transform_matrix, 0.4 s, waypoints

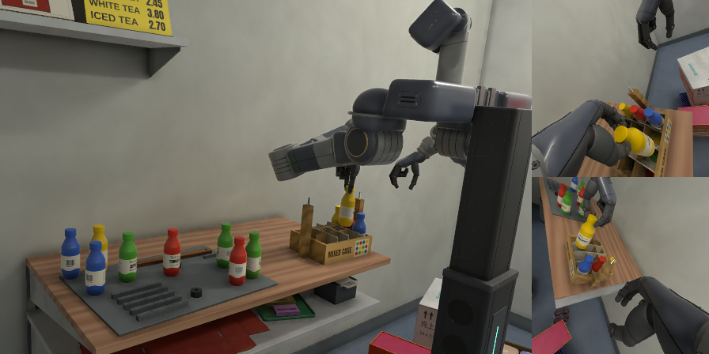R 390 -482 249, 0 0 -100, 78 63 0, 38, tips 15 21 124, 24 73 125, 7 73 125, -9 40 66, -21 39 60. L 428 -193 254, -1 1 -100, -69 73 1, 23, tips 15 -28 124, 23 -66 126, 6 -65 125, -10 -43 56, -22 -42 51. Base. Camera -504 1070 564, 72 -67 -19, -67 -74 8
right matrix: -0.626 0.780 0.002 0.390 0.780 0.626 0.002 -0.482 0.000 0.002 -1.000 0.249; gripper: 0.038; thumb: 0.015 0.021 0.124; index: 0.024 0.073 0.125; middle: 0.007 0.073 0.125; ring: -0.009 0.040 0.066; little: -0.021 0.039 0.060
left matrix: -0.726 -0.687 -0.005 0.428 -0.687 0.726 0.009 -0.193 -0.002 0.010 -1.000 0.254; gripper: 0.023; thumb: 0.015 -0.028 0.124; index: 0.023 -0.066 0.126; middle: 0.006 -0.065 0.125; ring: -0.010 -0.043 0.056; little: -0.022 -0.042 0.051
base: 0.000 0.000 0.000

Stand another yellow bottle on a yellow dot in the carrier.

right matrix: -0.626 0.780 0.002 0.390 0.780 0.626 0.001 -0.481 0.000 0.002 -1.000 0.249; thumb: 0.015 0.020 0.124; ring: -0.010 0.040 0.065; little: -0.021 0.039 0.059
left matrix: -0.715 -0.699 0.004 0.433 -0.699 0.715 0.001 -0.224 -0.004 -0.002 -1.000 0.232; gripper: 0.008; thumb: 0.015 -0.041 0.120; index: 0.023 -0.057 0.123; middle: 0.006 -0.060 0.123
